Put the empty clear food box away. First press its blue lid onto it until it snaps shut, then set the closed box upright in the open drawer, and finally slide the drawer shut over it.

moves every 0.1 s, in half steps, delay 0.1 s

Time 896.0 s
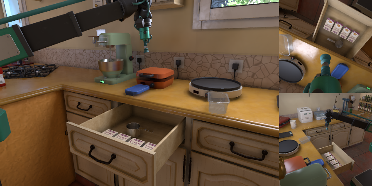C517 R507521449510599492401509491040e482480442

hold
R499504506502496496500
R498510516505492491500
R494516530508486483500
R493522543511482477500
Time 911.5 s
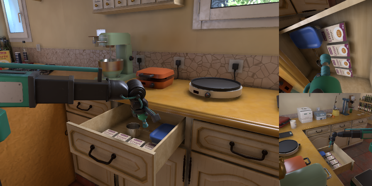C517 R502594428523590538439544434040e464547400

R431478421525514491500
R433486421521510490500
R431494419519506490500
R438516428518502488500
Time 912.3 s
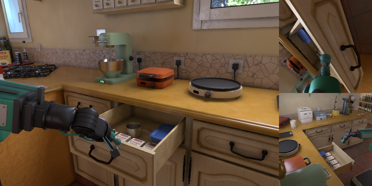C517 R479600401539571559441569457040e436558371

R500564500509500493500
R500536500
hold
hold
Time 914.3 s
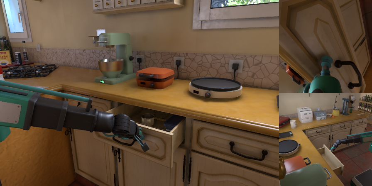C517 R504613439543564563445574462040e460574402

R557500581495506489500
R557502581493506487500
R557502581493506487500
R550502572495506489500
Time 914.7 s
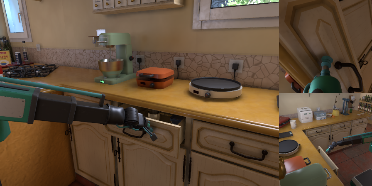C517 R515613456551562560450577461040e468575418

R543500562497504492500
R531500546499502494500
R524500535498502496500
R520502531
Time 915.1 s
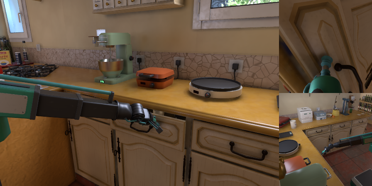C517 R523613468556560556454580461040e474577430

R521502529
R519502526
R519500526
R517500524
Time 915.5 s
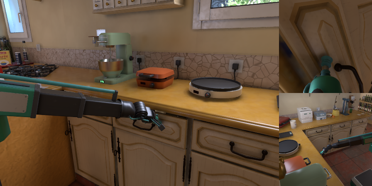C517 R526613473557560556454580461040e477577435

R517502522
R512502516
hold
hold
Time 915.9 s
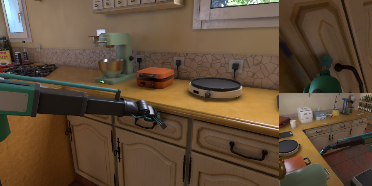C517 R529613477557560556454580461040e480577438

R493500487
R478498465
R463494441
R451484426
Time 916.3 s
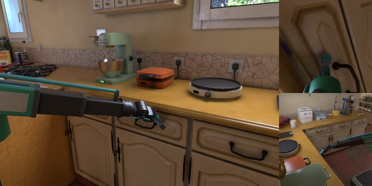C517 R526613474557560556454580461040e477577435

R447470421
R449458423
R456450432
R459448439
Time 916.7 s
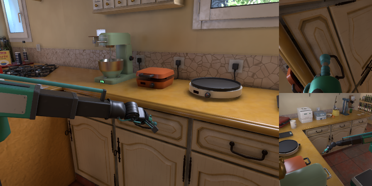C517 R516607458557560556454580461040e467571421

R469456454
R481470472
R491488489
hold
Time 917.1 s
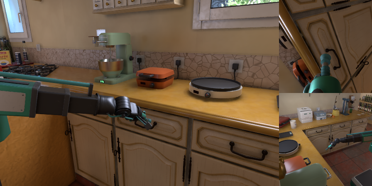C517 R509598448557560556454580461040e459563412

hold
hold
R500500498
hold
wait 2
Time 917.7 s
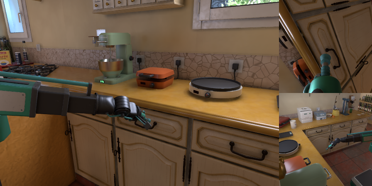C517 R509598447557560556454580461040e459563411

hold
hold
hold
hold
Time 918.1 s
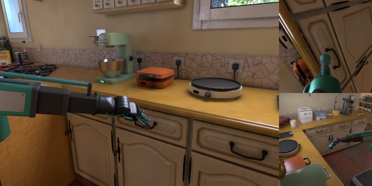C517 R509598447557560556454580461040e459563411

hold
hold
hold
hold
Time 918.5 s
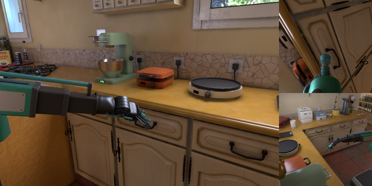C517 R509598447557560556454580461040e459563411

done
